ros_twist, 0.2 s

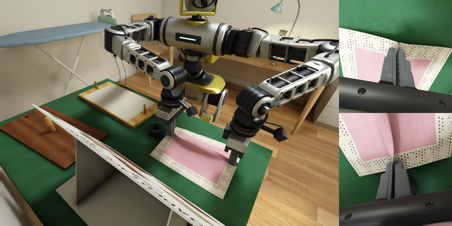R 417 103 43, 0 0 -100, 100 -5 0, 2. L 428 327 45, 0 0 -100, 100 -6 0, 2. Base. Camera 837 332 474, -70 -40 -59, -51 86 3

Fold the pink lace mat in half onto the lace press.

right_twist: {linear: {x: 0.002, y: 0.010, z: 0.223}, angular: {x: 0.00, y: 0.00, z: 0.00}}
right_gripper: {position: 0.001}
left_twist: {linear: {x: 0.000, y: 0.008, z: 0.213}, angular: {x: 0.00, y: 0.00, z: 0.00}}
left_gripper: {position: 0.003}
cmd_vel: {linear: {x: 0.000, y: 0.000}, angular: {z: 0.00}}
